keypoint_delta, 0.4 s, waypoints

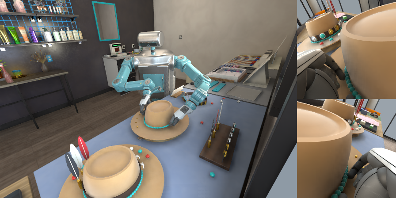R -31 487 763, 21 92 -33, -65 -12 -75, 19, tips 17 23 106, 17 72 107, 7 44 74. L 117 486 644, -36 92 15, 64 13 75, 19, tips 17 -23 106, 17 -71 108, 6 -43 74. Base. Camera 1320, -3 44 90, 100 6 0

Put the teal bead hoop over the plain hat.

R487489512502501503497499496t500499501i500499500m500500500 L512489489503501504497500498t501501501i500500500m500500500 B500500500
